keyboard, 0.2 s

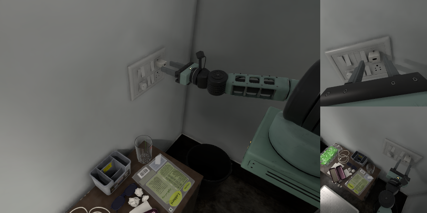R 40 409 768, -80 2 60, 60 0 80, 52. Camera 1287, 1 63 77, 100 -1 0

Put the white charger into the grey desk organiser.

> d1 f1 w1 i1 j1
